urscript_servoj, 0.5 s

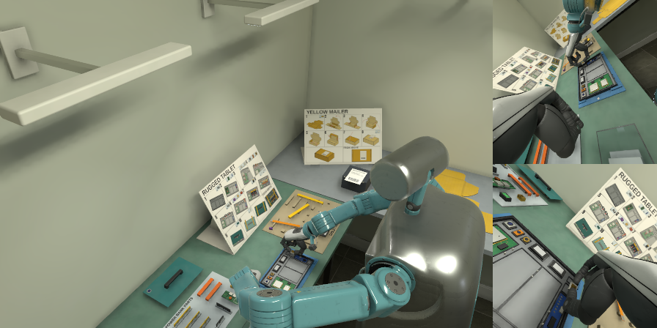R joints 49 25 -68 116 13 -94 70, 454 -70 21, 0 0 -100, 100 1 0, 4, tips 18 33 107, 18 59 108, 7 44 63. L joints 122 54 -143 110 122 -20 -40, 457 220 71, 0 0 -100, -42 91 0, 0, tips 21 -44 80, 17 -47 124, 6 -43 74. Torso joints 292. Base. Camera 14 922 1145, 46 -70 -55, -84 -54 -2
servoj([0.8521, 0.4431, -1.1820, 2.0260, 0.2271, -1.6344, 1.2200]) # right
rq_move(244) # right
set_thumb([0.018, 0.033, 0.107]) # right
set_index([0.018, 0.059, 0.108]) # right
set_middle([0.007, 0.044, 0.063]) # right
servoj([2.1271, 0.9346, -2.4992, 1.9217, 2.1214, -0.3526, -0.6995]) # left
rq_move(255) # left
set_thumb([0.021, -0.044, 0.080]) # left
set_index([0.017, -0.047, 0.124]) # left
set_middle([0.006, -0.043, 0.074]) # left
set_torso([0.292])
set_base([0.000, 0.000, 0.0000])

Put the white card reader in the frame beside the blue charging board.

servoj([0.8372, 0.4435, -1.1899, 2.0082, 0.2104, -1.6071, 1.2229]) # right
rq_move(254) # right
set_thumb([0.018, 0.038, 0.104]) # right
set_index([0.019, 0.053, 0.105]) # right
set_middle([0.007, 0.045, 0.062]) # right
servoj([2.1277, 0.9331, -2.4996, 1.9217, 2.1222, -0.3514, -0.6988]) # left
set_thumb([0.021, -0.044, 0.081]) # left
set_index([0.017, -0.048, 0.124]) # left
